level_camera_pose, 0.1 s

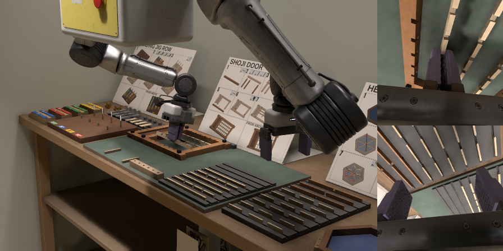R 229 428 1295, 0 100 0, -93 0 -36, 94. L -50 533 1773, -22 97 -14, 77 26 59, 5. Base. Camera 581, 0 27 96, 100 1 0
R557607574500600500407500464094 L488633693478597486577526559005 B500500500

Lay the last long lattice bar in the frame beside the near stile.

R558607574 L488634693480597484577526558000
